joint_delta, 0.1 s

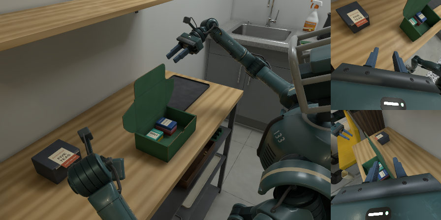R joints 92 48 -52 80 -68 72 -24, 571 -186 1181, 43 77 -47, 87 -49 -1, 40. L joints 61 59 -17 89 -83 98 -28, 508 349 1071, 43 -57 -70, -80 -60 0, 40. Torso joints 296. Base. Camera 160 676 1558, 38 -74 -55, -89 -46 0

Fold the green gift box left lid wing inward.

R476495491520483466507500 L580413434441478538457500 B500500500
